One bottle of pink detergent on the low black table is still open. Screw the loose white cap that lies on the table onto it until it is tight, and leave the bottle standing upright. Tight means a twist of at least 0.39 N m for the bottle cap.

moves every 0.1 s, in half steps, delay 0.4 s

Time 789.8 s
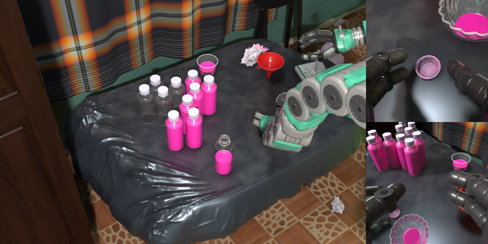C547 R587752558406534507508500600048t500467645i512532647m488532646e671670536 L561802529503559581596520482042t500530646i512471647m488471647e566701451

R500500500
L499506503t500501500
Lt500495500i500505500m500505500
R500500500
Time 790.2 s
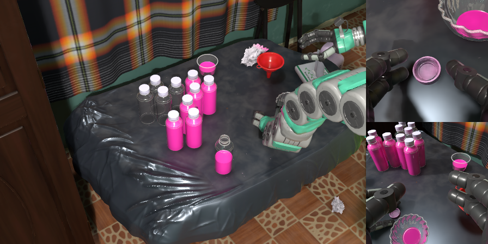C547 R587752558406534507508500600048t500467645i512532647m488532646e671670536 L561805531503559581596519482042t500530646i512471647m488471647e566705451

Li500505500m500505500
Lt500496500i500505500m500505500
Lt500498500i500501500m500501500
Lt500495499i500503499m500504499
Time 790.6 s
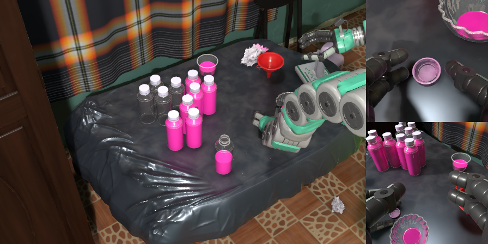C547 R587752558406534507508500600048t500467645i512532647m488532646e671670536 L561805531503558581597519482038t500528645i512473647m488473647e566705451

Lt500490497i500507498m500508498
Lt500485495i500511496m500512496
L499502498i500509497
Li500507498m500514496
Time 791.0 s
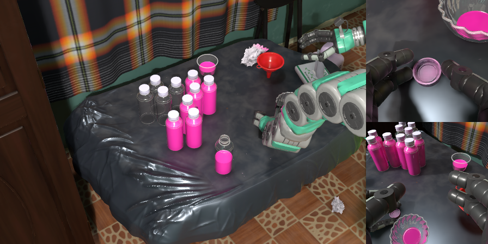C547 R587752558406534507508500600048t500467645i512532647m488532646e671670536 L561805531503558581597519482031t500524645i512477647m488476647e566706451

Lm500516496
Lt500494499i500498501m500513497
Li500498501
L500498500t500492498m500512497
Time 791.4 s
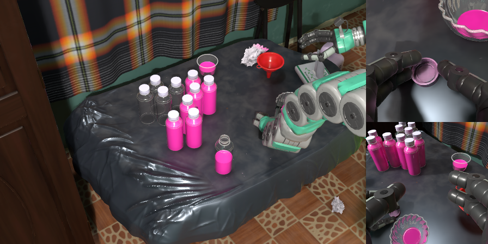C547 R587752558406534507508500600048t500467645i512532647m488532646e671670536 L561805531503559581597519482021t500520644i512487643m488476647e566706451

L501492497t500491497i500500501m500513496
R498500497500498500500 L500476488501500497500t500493498i500499501m500510498
R495498489501496502500 L498454475503498493500t500497500i500496502m500507499
R488496479501494502500 L496432462504498488500t500498500m500506499
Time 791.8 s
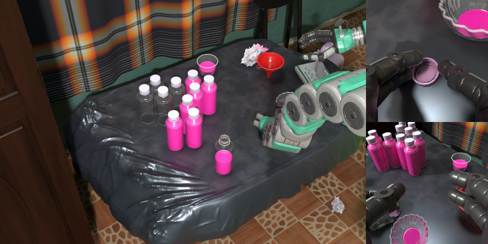C547 R587752558406534507508500600048t500467645i512532647m488532646e671670536 L561805531503559581596520483022t500521645i512487644m488476647e566706451

R480494466501492502500 L498416453505496482500
R471490452501488504500 L496410447507496478500i500498500
R466488441502484506500 L496410447508496476500t500497499
R463488433502482506500 L490414449508496476500t500498499
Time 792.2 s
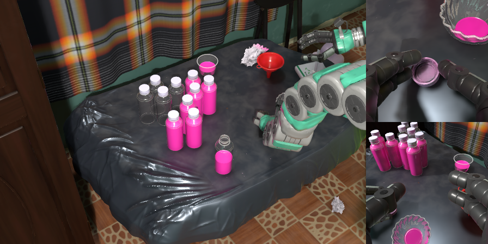C547 R587752556406534506506500600048t500467645i512532647m488532646e670670536 L561798527503557582597517484024t500521645i512485645m488476647e565700451

R462488432501480504500 L488428448508496473500i500499500
R463488436501480504500 L479442454512494471500t500497499m500507498
R463490436502482506500 L474460453511494466500t500495498i500501500m500507498
R462490434502482506500 L467466457513492465500t500493498i500502500m500508498
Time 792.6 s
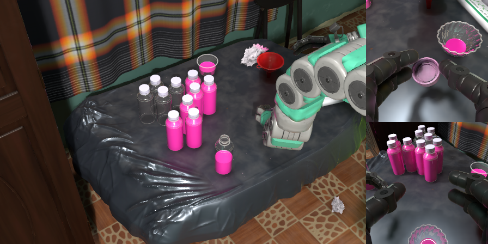C547 R580750545405531497496499600048t500467645i512532647m488532646e667670535 L560779516508552585599503489025t500522646i512483646m488476647e558683444

R463488436502482506500 L462474458513492465500
R462488434502480506500 L462478458515492464500t500493498m500509498
R462488434502480506500 L462478458515492464500
R462488434501482504500 L463480455515490464500t500494498m500508498
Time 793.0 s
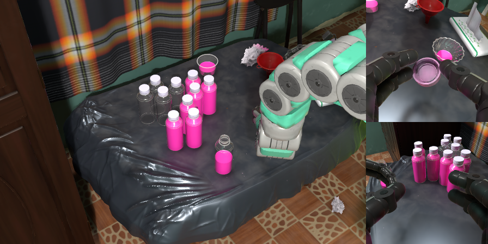C547 R572747530405527484483498599048t500467645i512532647m488532646e660669533 L555767506513543589598482494025t500522645i512483646m488477647e547675433

R460488433501482504500 L464480457515490464500t500495499m500507498
R462488434502482506500 L464480457513492465500t500496499i500499500
R463488433500482507500 L462478458513492465500m500506498
R463490436499482506500 L464478459515490464500t500497499
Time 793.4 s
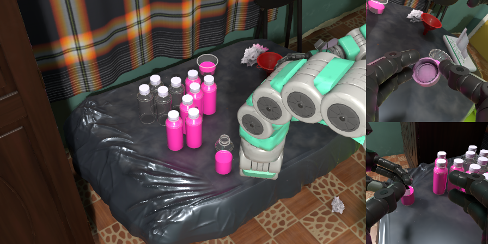C547 R564745516407524472470495595048t500467645i512532647m488532646e651669530 L547762497516531594591458498024t500522645i512484646m488477647e534678420

R462492439501482504500 L464480459515490464500i500499500
R461492442501484504500 L464478459513490465500t500496499m500507498
R461494444501486504500 L462478458513490465500t500495498i500501500
R461496452501488504500 L464480459514490467500t500493498m500508498
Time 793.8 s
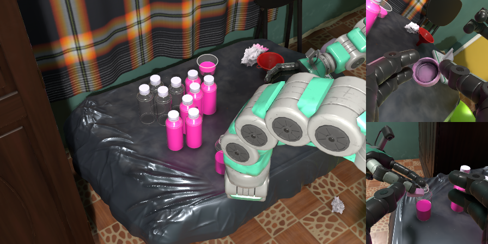C547 R555742501411521460458493590048t500467645i512532647m488532646e641668526 L540757488515518597577436500025t500522646i512483646m488477647e525682408

R462498458501490504500 L465480461516490466500
R462500460498490504500 L464480459515490464500
R461504463497492502500 L465480458513490465500
R462508465498494501500 L466478460514490467500t500496499i500499500m500507499
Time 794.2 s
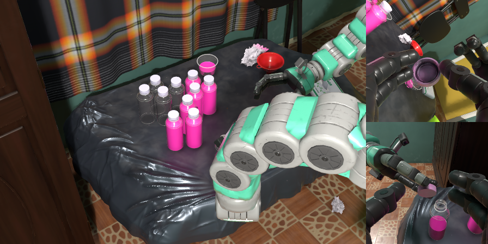C547 R547741489416518450448492585048t500467645i512532647m488532646e629669521 L531752479511505599557418498025t500522645i512483646m488477647e519686396

R463508469498494501500 L469480463512492468500t500497499m500506499
R464506474498494501500 L472484468511494473500t500496499
R467506476498496501500 L478488478510494482500t500498499i500498500m500506498
R476504482498498501500 L490492488505496489500
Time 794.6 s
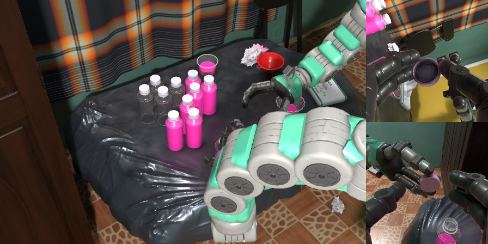C547 R538741480419516444442491581048t500467645i512532647m488532646e619671516 L523747470503494600535406493024t500522645i512484646m488477647e515690386

R485502488 L497496495
R493500493 Lt500496499
R498500497 L500500500t500495499i500501500m500506499
Lt500494499
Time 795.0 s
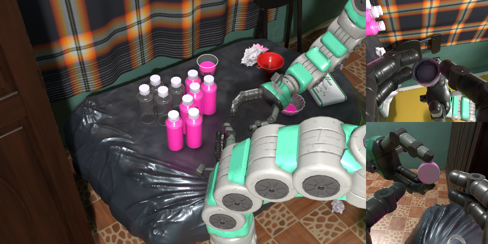C547 R531742475421515440439492578048t500467645i512532647m488532646e611674511 L518744464496487599518402488026t500522645i512483646m488477647e513692379

hold
Lt500495499m500507498
R495500496 Lt500497499m500507498
R487500492 Li500499500m500506498
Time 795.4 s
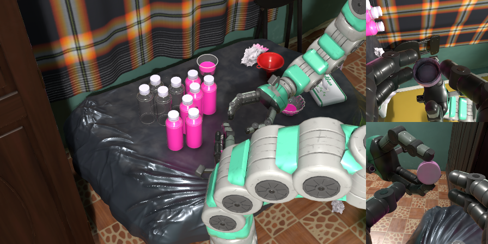C547 R530742473421514440438492578048t500467645i512532647m488532646e609675510 L518743464496487599518402488026t500523645i512482646m488477647e513692378

R480500487
R472502480498500501500
R471502478
R477502484
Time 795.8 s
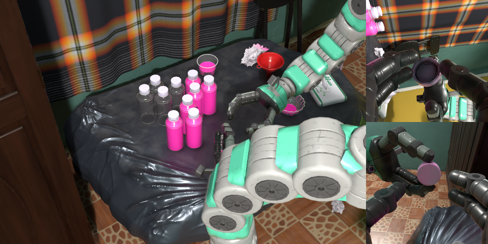C547 R529742473421514440438492578048t500467645i512532647m488532646e609675509 L518743464496487599518402488025t500522646i512483646m488477647e513692378

R485502488
R490502492
hold
R497500499
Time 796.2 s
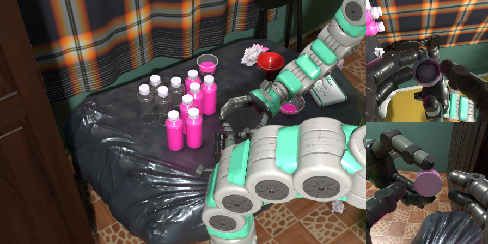C547 R523743469421513440438492578048t500467645i512532647m488532646e604676506 L518743464496487599518402488026t500523646i512482646m488477647e513692378

Rt500503500i500497500m500498500
R500500500t500505500i500495500m500495500
Ri500495500
Rt500505500i500495500m500495500
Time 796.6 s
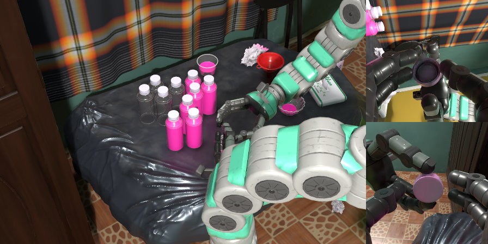C547 R522743468421513440439492578048t500467645i512532647m488532646e602676504 L518743464496487599518402488026t500523646i512482646m488477647e513692378

Rt500505500i500495500m500495500
Rt500505500i500495500
Rt500505500i500495500m500496500
Rt500505500i500495500m500496500
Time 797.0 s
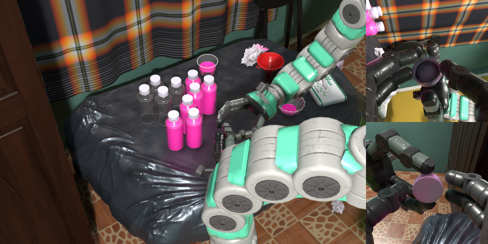C547 R521743468421513440439492578040t500471645i512528647m488528646e602676504 L518743464496487599518402488026t500523646i512482646m488477647e513692378

Rt500501500i500495500m500496500
Rt500499500i500499500m500496500
Rt500501499i500498499m500501500 Lt500497499m500504499
Rt500512496i500492497m500494498 Lt500499500m500501500
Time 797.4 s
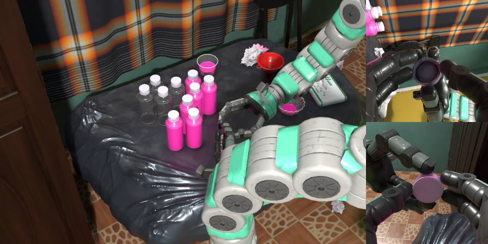C547 R521743468421513440439492578030t500476646i512522647m488523646e602676504 L518743464496487599518402488026t500523646i512482646m488477647e513692378

Rt500522492i500485495m500487496 Lt500501500m500499500
Rt500527488i500479492m500481493 Lt500502500i500498500m500499500
Rt500525489 Lt500502500i500497500m500498500
Ri500479492m500481493 Lt500503500i500496500m500498500
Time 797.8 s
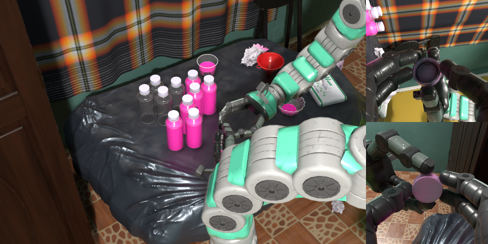C547 R521743468421513440439492579029t500476646i512521647m488521647e602676504 L518743464496487599518402488026t500523646i512482646m488477647e513692378

Lt500506500i500493501m500495500
Lt500507500i500491501m500494500
Li500492501
Li500494500
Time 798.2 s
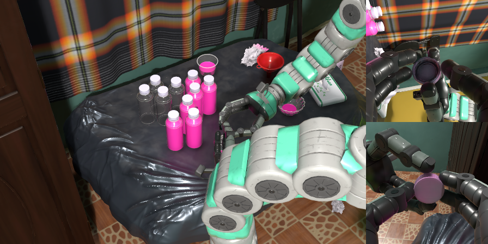C547 R521743468421513440439492578024t500480645i512521647m488521646e602676504 L518743464496487599518402488030t500525646i512480646m488475647e513692378

Rt500518493i500483494m500485495
Rt500516494i500484495m500487496
Li500499500
hold
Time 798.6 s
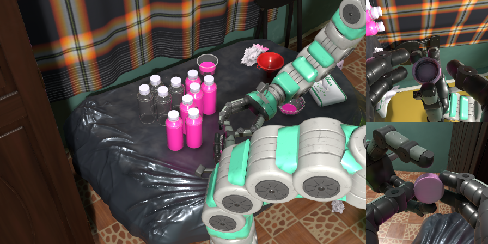C547 R521743468421513440439492578024t500480645i512521647m488521646e602676504 L518743464496487599518402488044t500531646i512472647m488469647e513692378

hold
R504500502 L496502491
R506500506 L490504478498500504500
R508498509503498498500 L483508463497500509500
R510498512507496496500 L481512457494498513500t500502499i500498500m500498499
R506502513516492492500 L488520467492498520500t500508499i500492500m500492499
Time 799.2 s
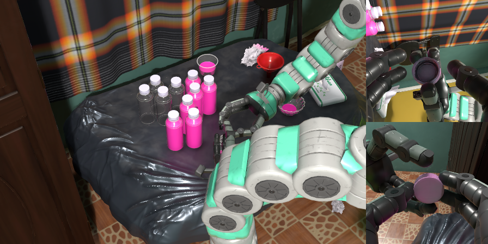C547 R522743468421513440439492578025t500479645i512521647m488521646e602676504 L518743464496487599518402488046t500532646i512469646m488469647e513692378

R500508512524488486500 L498528487489498527500t500513500i500487500m500487500
R498510516528486484500 L504534502488498532500t500515500i500485500m500485500e499504513
R497508514529484483500 L509536511486498533500e503504522
R496510512531484482500t500518493m500485495 L513536513486498533500e507506522
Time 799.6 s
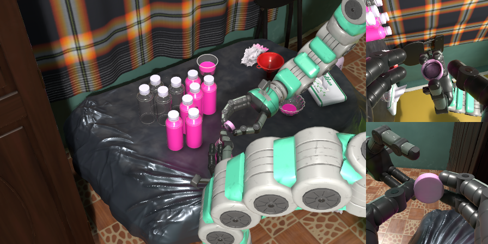C547 R524743470423517439437491577025t500479645i512521647m488521646e604675505 L515746456496490599525404491047t500533645i512469646m488468647e510693370

R498510511531486482500t500519493i500483494 L512536514486498533500i500497500
R496510512531486482500t500520492i500482493m500483494 L512536514486498533500
R494508513531486482500 L512536514486496533500
R496506512531486482500t500522490i500480492m500482493 L513536513486496533500
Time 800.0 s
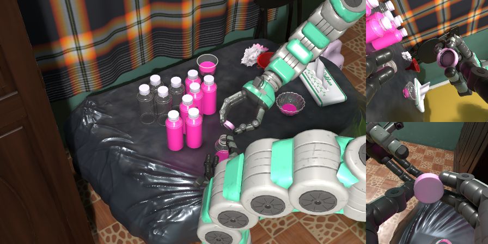C547 R523745473433539437427483566025t500479645i512521647m488521646e601665505 L516753457496498600547412500077t500548645i512454647m488453647e510694371

R496510512531486482500t500520492i500482494m500484494 L513538513486498533500
R497510509531486482500t500519492i500483494m500485494 L513538513486498533500
R497510509531484485500t500518493i500484495m500486495 L513538513486496533500
R497510509531486485500t500517494i500485495m500487495 L513536513485496532500
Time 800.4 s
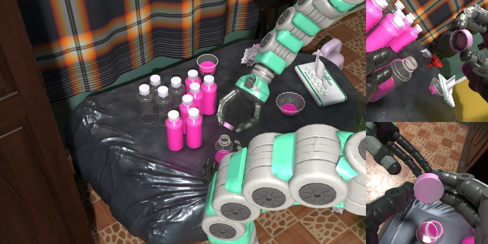C547 R523748475447560441418480554024t500479645i512521646m488520646e595656501 L518761460493506600568427509080t500549645i512452647m488452647e513696376

R498512511531486482500t500518493i500484495m500486495 L513536513485498532500
R495512511531486482500t500520492i500482494m500484494 L512536514486498533500
R495512511531486485500t500518493i500484494m500486495 L512536514486496533500
R497512509531486485500t500520492i500482494m500484494 L513536516486496533500
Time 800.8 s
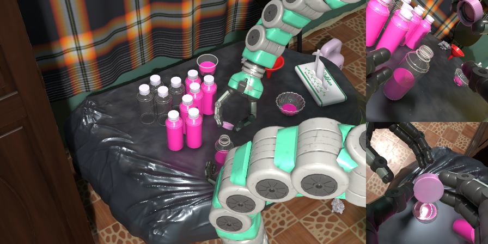C547 R522751478461578451410480539024t500479645i512521646m488520646e589650495 L521769462489514598583447517080t500549645i512452647m488452647e516699381

R495510511531484485500t500517494i500485495m500487496 L510538515488496532500
R495510511529484483500t500518493i500484495m500486495 L506540520489496531500
R497512509531486482500 L501542523488496529500
R494510509531486485500t500521492i500482494m500484495 L499538520491498523500
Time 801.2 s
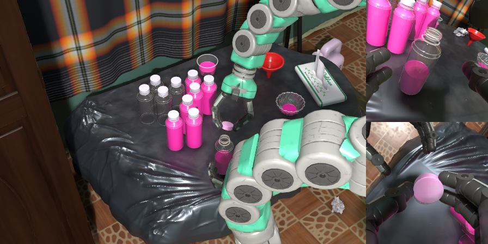C547 R522754481477592467404485525024t500479645i512520646m488520646e583649487 L523778465483520596593472523080t500549645i512452647m488452647e521702387

R498512508526488485500t500518493i500484494m500486495 L498530516493498514500
R499510506521490488500t500517494i500485495m500487496 L499516510
R496504505514494493500
hold
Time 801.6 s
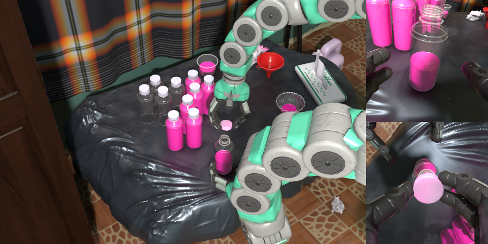C547 R521756484492599487401493511024t500479645i512520647m488520646e577650478 L524786470476523594597495525080t500549645i512452647m488452647e528707396

hold
hold
R500500500
R500500500500496500500
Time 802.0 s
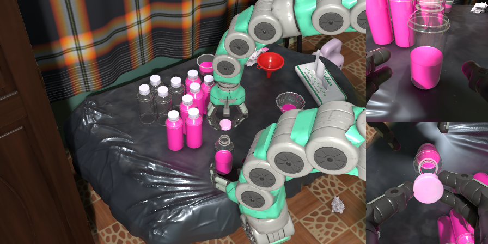C547 R521757485500600500400500505024t500479645i512520647m488520646e573654472 L524789471475524594596500526080t500549645i512452647m488452647e532710401

R500500500500478500500 L498502508
R502500499500458500500 L495506518
R501502502500432500500 L490510533
R501502502500412500500 L486512545t500496500i500503500m500503500
R500500500498404501500t500518493m500486495e522528519 L488510544t500494500i500505500m500505500
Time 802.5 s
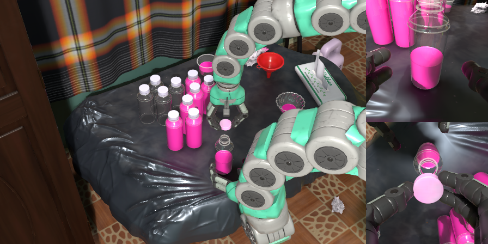C547 R521757485500600500400500504024t500479645i512520647m488520646e573654472 L524789471475524594596500526080t500549645i512452647m488452647e532710401

R499500498498402501500t500521491i500483493m500484494 L492508534i500505500m500505500
R500502500498402501500t500523490i500481493m500482493 L495506525i500505500m500505500
R498500501498402501500t500524489i500480492m500481493 L497504514t500498500i500502500m500502500
R500502500498402501500 L499504506t500490500i500508500m500508500
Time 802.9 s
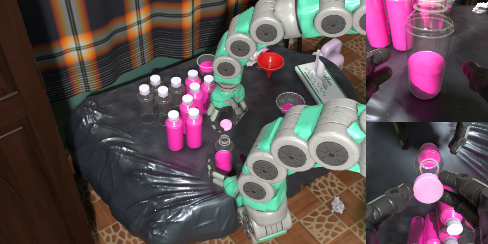C547 R521757486500600500409501458024t500479645i512520647m488520646e574656473 L522791478475524594597500526079t500548645i512452647m488452647e534711407

R500502500500402500500 Lt500498500i500502500m500502500
R500500500500402500500 Lt500491499i500508499m500508499
R498500501498402501500 L502500499t500503500i500499500m500499500
R502502499498402501500
